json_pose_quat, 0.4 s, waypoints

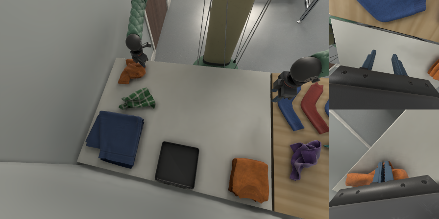R 444 -531 17, 0 0 -100, 50 86 0, 5. L 619 224 142, 0 0 -100, 100 0 0, 45. Base. Camera 1038 -136 881, -32 -19 -93, -21 97 -13
{"right": {"position": [0.444, -0.531, 0.017], "rotation": [0.000, 0.260, 0.966, -0.002], "gripper": 0.005}, "left": {"position": [0.619, 0.224, 0.142], "rotation": [0.000, 0.708, 0.706, 0.000], "gripper": 0.045}, "base": [0.000, 0.000, 0.000]}

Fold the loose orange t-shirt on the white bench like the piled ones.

{"right": {"position": [0.447, -0.508, 0.024], "rotation": [-0.001, 0.371, 0.928, -0.001], "gripper": 0.007}}
